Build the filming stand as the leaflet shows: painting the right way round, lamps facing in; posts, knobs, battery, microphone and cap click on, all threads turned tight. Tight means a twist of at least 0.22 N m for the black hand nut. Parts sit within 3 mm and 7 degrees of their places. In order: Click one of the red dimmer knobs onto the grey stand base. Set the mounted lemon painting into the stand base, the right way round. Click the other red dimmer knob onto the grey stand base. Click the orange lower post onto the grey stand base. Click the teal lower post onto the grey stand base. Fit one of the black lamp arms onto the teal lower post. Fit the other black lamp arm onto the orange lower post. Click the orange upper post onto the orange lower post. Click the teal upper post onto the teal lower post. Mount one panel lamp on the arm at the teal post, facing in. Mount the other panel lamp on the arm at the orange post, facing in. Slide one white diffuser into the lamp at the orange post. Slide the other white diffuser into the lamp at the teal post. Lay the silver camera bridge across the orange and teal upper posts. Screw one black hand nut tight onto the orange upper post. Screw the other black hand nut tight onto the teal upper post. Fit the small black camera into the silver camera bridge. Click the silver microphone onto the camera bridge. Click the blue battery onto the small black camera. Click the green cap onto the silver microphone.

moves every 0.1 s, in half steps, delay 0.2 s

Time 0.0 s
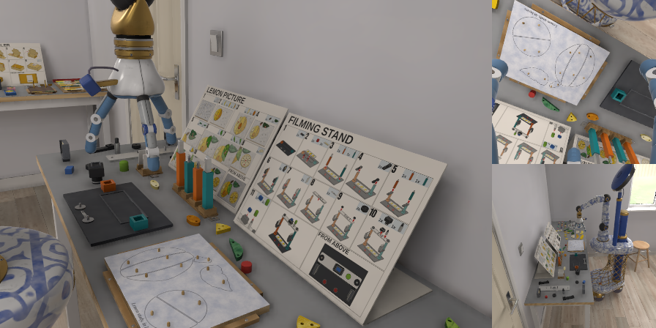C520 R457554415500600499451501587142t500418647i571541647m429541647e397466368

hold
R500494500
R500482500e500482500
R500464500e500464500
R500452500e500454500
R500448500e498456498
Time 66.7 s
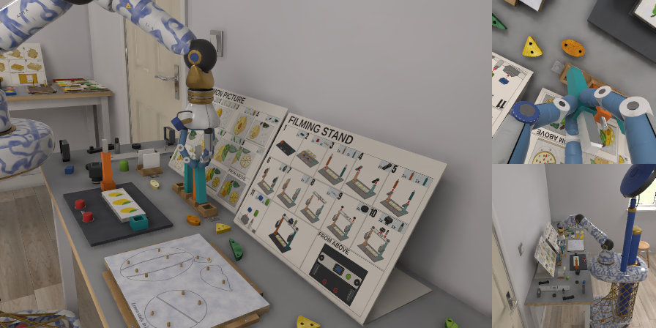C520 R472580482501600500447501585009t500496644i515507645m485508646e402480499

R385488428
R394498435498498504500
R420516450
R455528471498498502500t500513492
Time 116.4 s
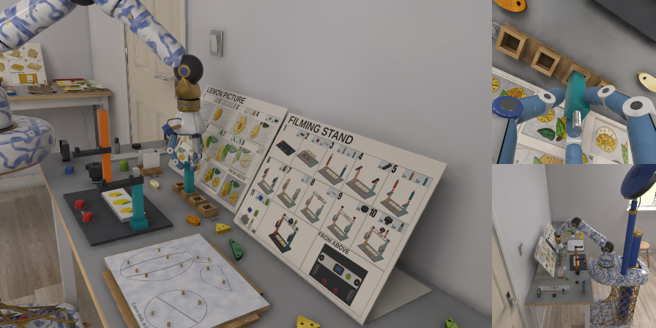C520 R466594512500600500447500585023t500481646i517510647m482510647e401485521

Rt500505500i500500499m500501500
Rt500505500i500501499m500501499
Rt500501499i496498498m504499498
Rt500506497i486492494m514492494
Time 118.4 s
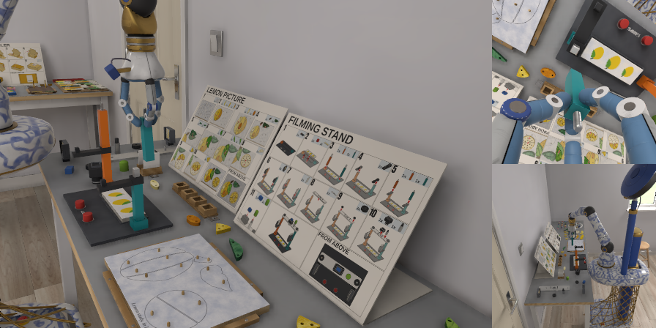C520 R445553468501600501445500584014t500488645i514506646m484507646e378462502

R492516481
hold
R500500500i473490483
hold
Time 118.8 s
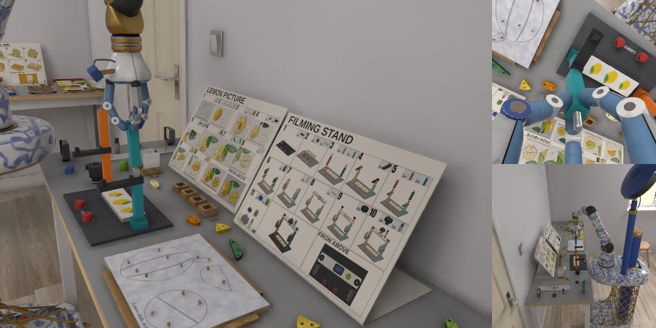C520 R443555462501600501445500584014t500488645i514506647m485508646e378462500

R500500500
R502504502502500502500
R502508504502502504500
R504510504503504506500
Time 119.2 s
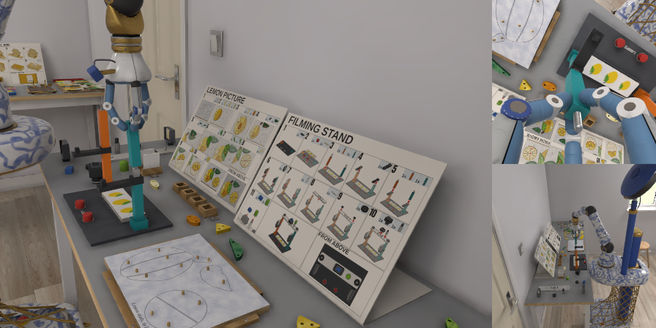C520 R443555463500600501445499584014t500489645i514507647m485508646e379463500

R504508502
R502506502502502502500
R500506500
R500506500
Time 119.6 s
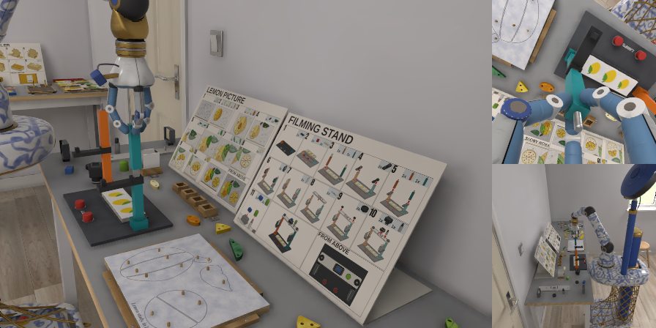C520 R443557463497600503447496585014t500489645i514507647m485508646e381465500

R500508500
R500510500m527490484
R498510500
R500510500
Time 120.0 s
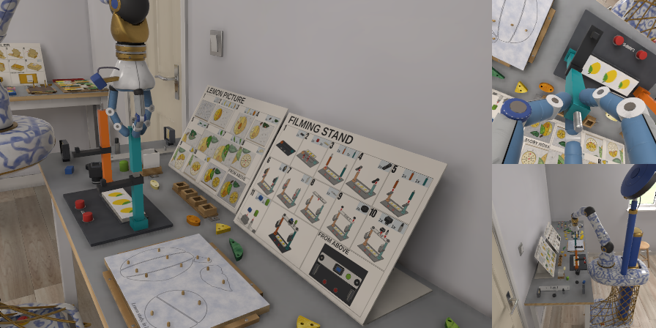C520 R443559463497600503447496585014t500489645i514507647m485508646e381465499

R500510500
R500510500e509506507
R500510500e507504507
R500510500
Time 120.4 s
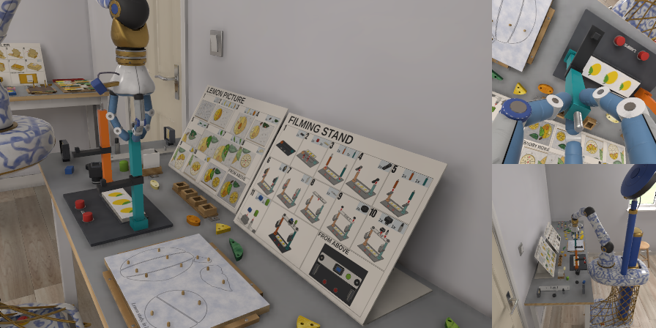C520 R443561463497600503447496585014t500489645i514507647m485508646e383466500

R500512500i473491483m526490484
R500516502
R500520502
Rt500514492
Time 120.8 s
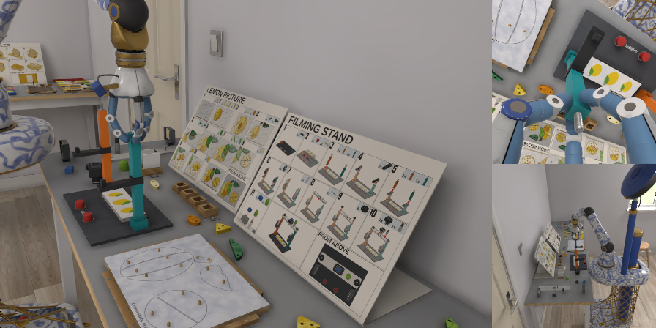C520 R443562463498600503447496585013t500489645i514507646m485508646e383466500

Rt500515492i475486484m524486485
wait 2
R500508500t500508496i487493494m513493494
R500500500t500500499i500501500m500501500
R500500500t500499500i500501500m500501500
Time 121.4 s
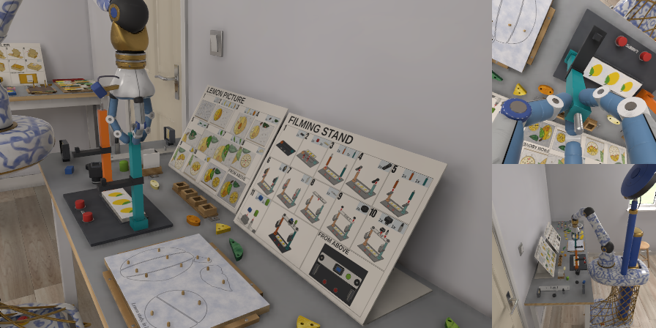C520 R443562463498600503447496585013t500489645i515506646m484508646e383466500

R500500500t500499500i501502500m499501500
Rt500498500i501501500m499501500
R500496500t500497500i502502500m499502500
R500476502t500489501i506505500m494505500
R500452504t500489501i506505500m493505500
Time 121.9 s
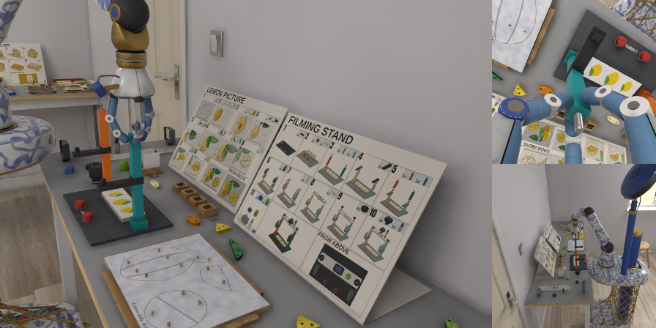C520 R443562463497600503447496585020t500486645i517508647m482509646e383466500

R499426512t500491501i504503500m495503500
R499416528m499500500
R499438568
R496474611
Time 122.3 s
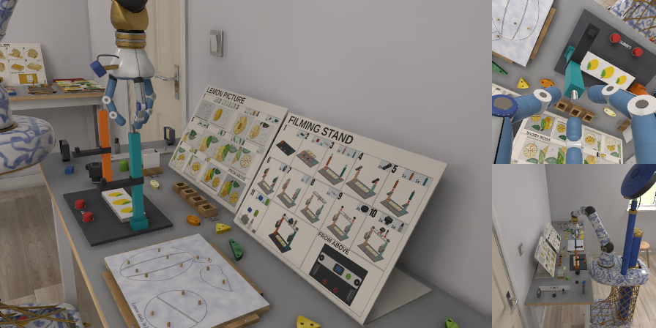C520 R443548466498600503447497585036t500475646i522512646m476514646e378462502

R494506631
R494524633502500502500
R496532631
R494534633502500502500i500501500
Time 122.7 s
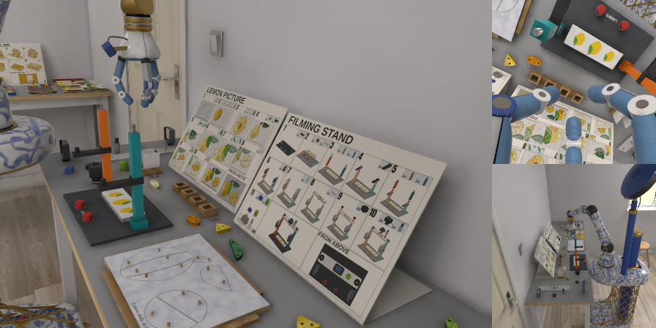C520 R442547491498600502447497585035t500475646i522512646m477513646e371458510

R494534631
R494534631
R494534631
R492534632504500500500
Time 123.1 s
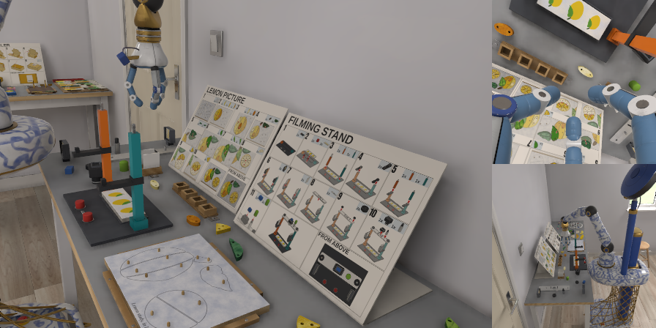C520 R440554519497600503447496585035t500475646i522513647m477513646e370457518

R492534634e512514551
R494532629
R496532633
R494534631502500502500
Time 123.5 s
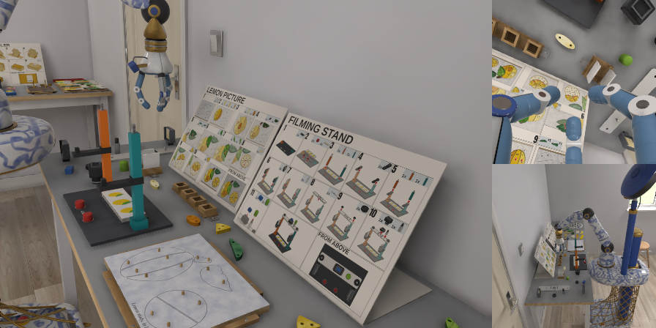C520 R438562547497600504447495585035t500475646i522513647m477513646e372460529

R494534629
R494534629
R492534632
R492534632
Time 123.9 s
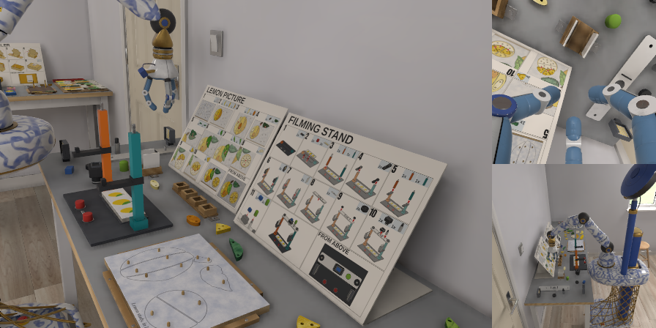C520 R437569574496600504447494585035t500475646i522513647m477513646e376467541

R494536631504500500500
R496536631e512564569
R494534629e508572572
R492536632502498498500
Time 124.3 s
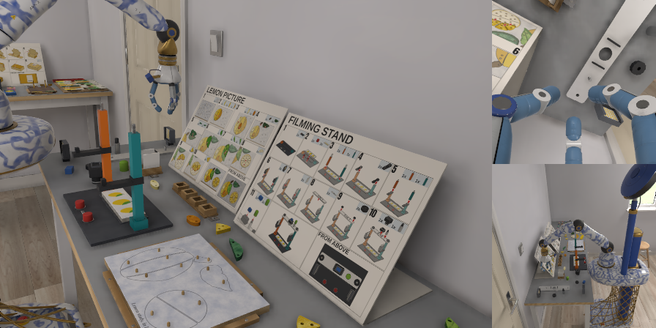C520 R435576602495600505447493585035t500475646i522513647m477513646e380479556

R495544623
R496550611
R498552575
R500548536
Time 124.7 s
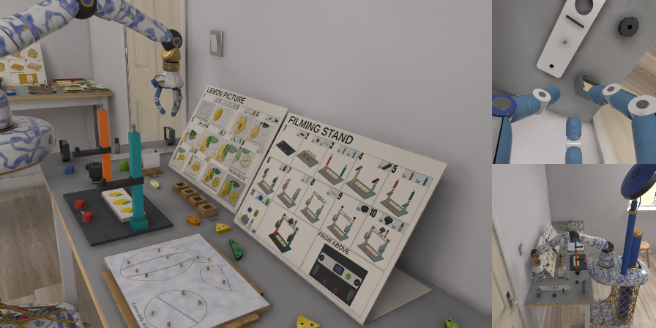C520 R433585628495600504447494584035t500475646i522513647m477513646e382500570

R501528510
R502510502
R502502500502500500500
hold
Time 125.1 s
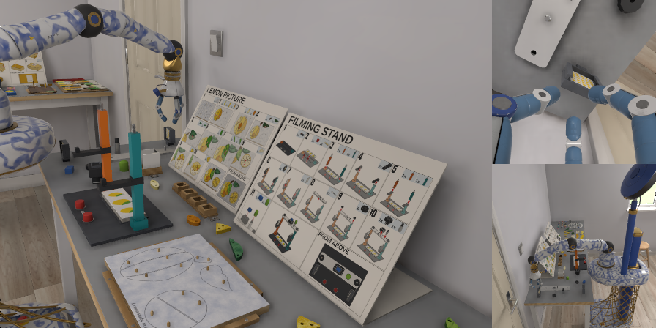C520 R433592633496600505447493584035t500475646i522513647m477513646e383507573

hold
hold
R500522496500498498500t500501500i498498499m502499499
R501544492502496498500t500504499i493496498m506497498
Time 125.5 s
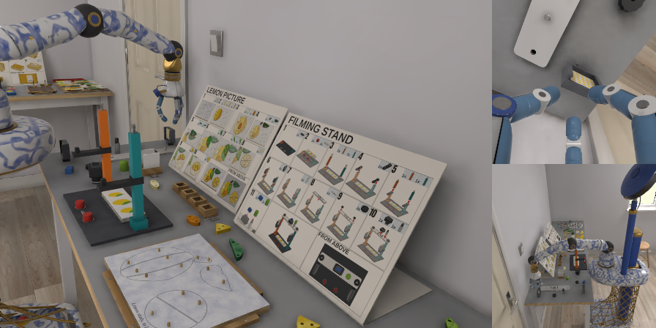C520 R433592633496600506447493584035t500475646i522513647m477513646e383507573

R501554492t500501500i498498500m502499500
R501550494500498500500t500504499i495497498m505497499
R500532498t500498501i504502501m498502501
hold
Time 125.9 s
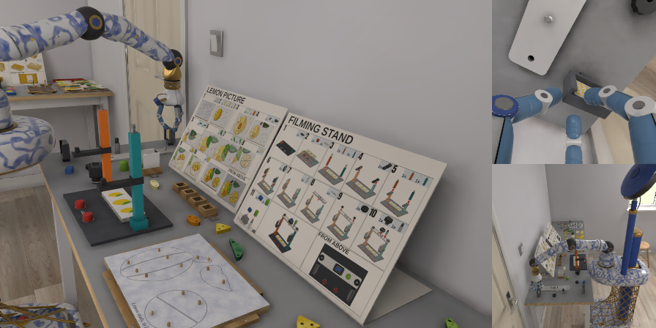C520 R433602632496600506445493583028t500477646i518511646m481511645e384510573

Rm497502501
Ri502501501m498501501
R500500500t500503500i498499500m501499500
Rt500505500i496498500m503498500
Rt500505500m504498500
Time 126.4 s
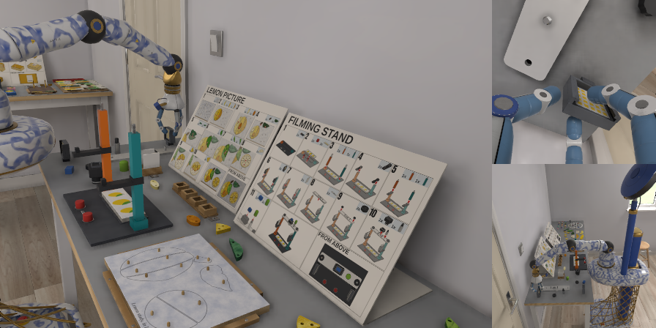C520 R433603632496600506445493583033t500475647i522512646m479512646e384511573

Rt500505500i496498500m504498500
Rt500505500i496498500m504498500
Rt500505500i496498500m504498500
Rt500505500i496498500m504498500
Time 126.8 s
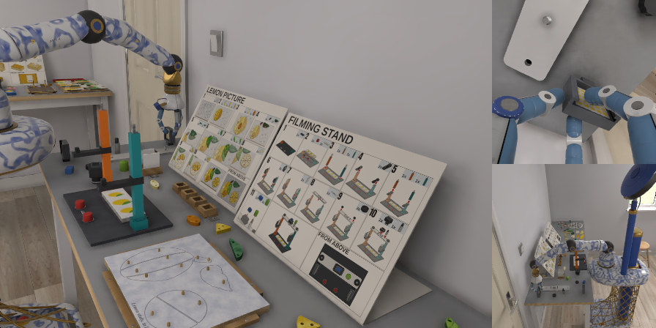C520 R433603632496600506445493583023t500481647i517510646m483510646e384511573

Rt500505500i496497500m504498500
Rt500505500i496497500m504497500
Rt500503498i496497498m504497498
Rt500510494i487492492m513492492
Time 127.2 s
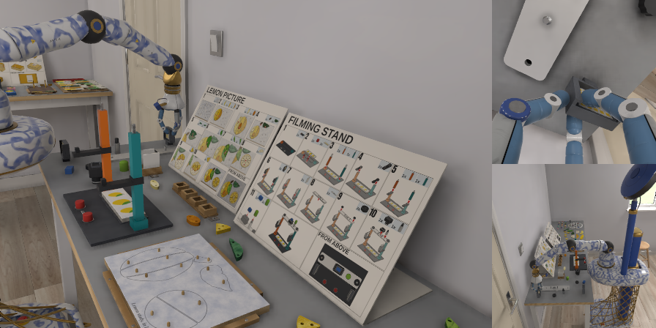C520 R433603632496600506445493583015t500486647i514508647m486509647e384511573

Rt500517489i479488485m521488485
R500496498t500519489i477487484m522487484
R500476486500504500500t500517490m521488485
R499452470500510500500m521488486
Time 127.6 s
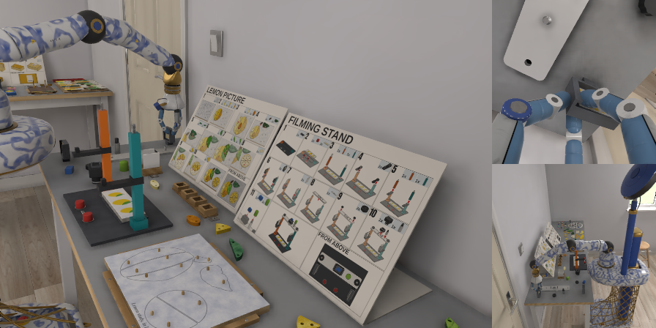C520 R433603632496600506445493583010t500488646i512507646m488507645e384511573

R497432436500520500500
R496424406500528500500
R493426382498532500500e468386445
R492438370498532500500e465398441
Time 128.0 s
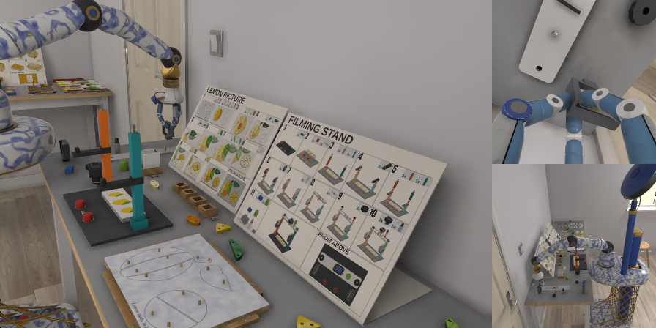C520 R433593622497600507453493588010t500489645i512507646m488507645e381493566

R491450364498532502500
R493458360496532502500
R491462358496534502500
R491466360496534502500
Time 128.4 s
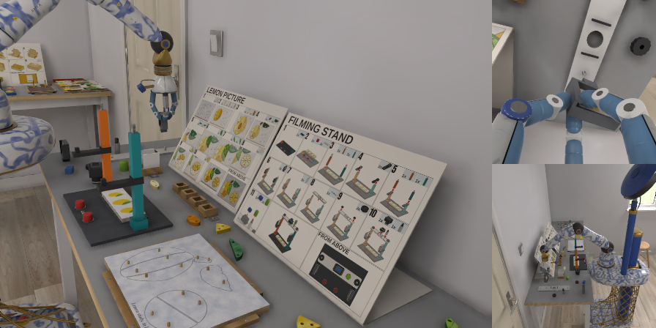C520 R431581595499600507475493597010t500489645i512507646m488507645e375473552

R491468360496532502500
R491470358498532500500
R490470356498534500500
R490470356498534502500
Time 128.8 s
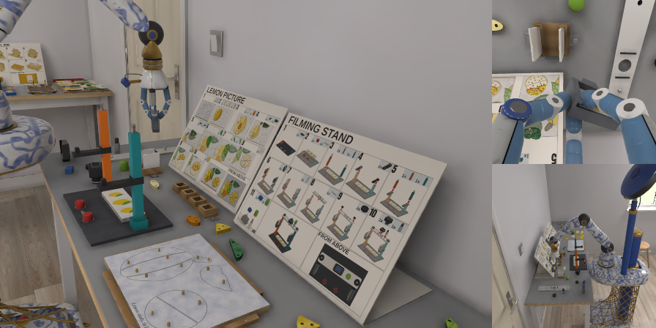C520 R430574566501600506498494600010t500489645i512507646m488507645e369462538

R491472358498534502500
R491474358498534500500e477480458
R490474356498536500500e482484462
R490476356498536502500e487488459
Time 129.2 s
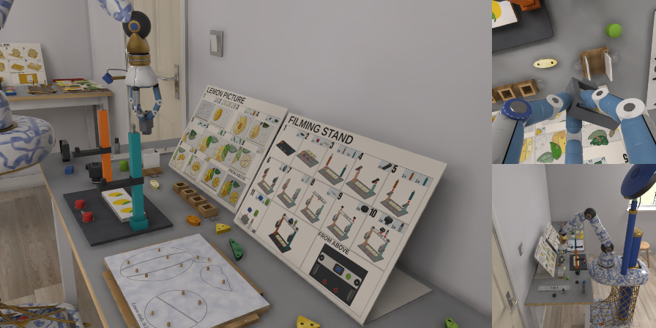C520 R428569536502600506523493597010t500489645i512507646m488507645e363456526

R486480357498534502500
R482482357498534500500
R478484356498534500500i477488484m521489486
R478486358498534500500
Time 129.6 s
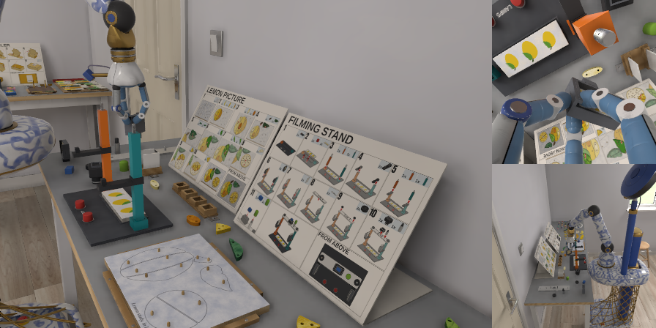C520 R426564506503600506547493588010t500489645i512507646m488507645e361453517

R482490355498534500500
R486496355498534500500
R495504358498534498500
R504510369500534498500e562534463
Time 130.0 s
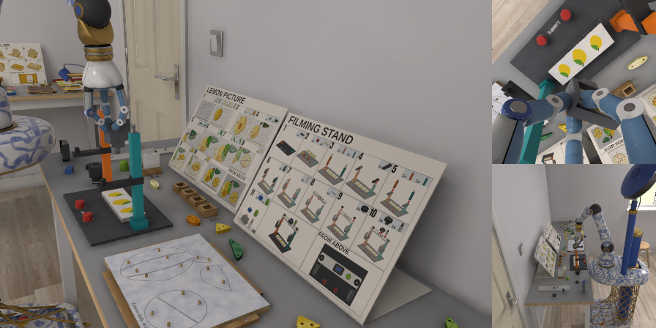C520 R422562476505600505567493574010t500489645i512507646m488507645e365455509

R509516400500528500500
R509520439498518500500
R507514471498510498500
hold
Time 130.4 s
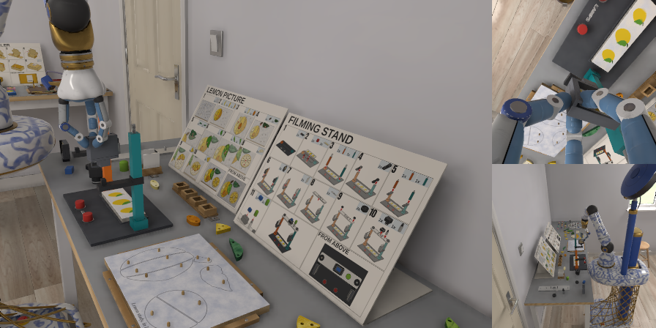C520 R424564452506600505581493558010t500489645i512507646m488507645e377461503

hold
hold
R498502500500502500500
R498506500504506500500
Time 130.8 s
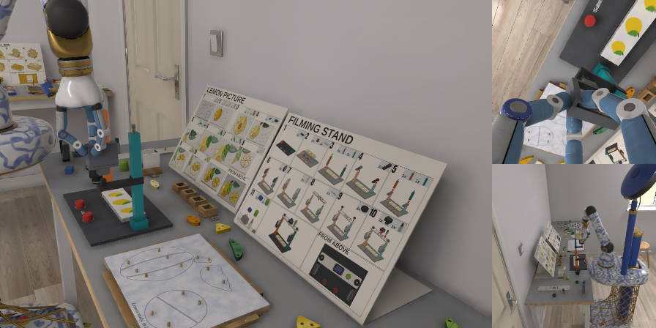C520 R424566450507600504583492555010t500489645i512507646m488507645e377462502

R498508500506510499500
R496510500504510500500
R496508500502506500500
R498506502502502500500
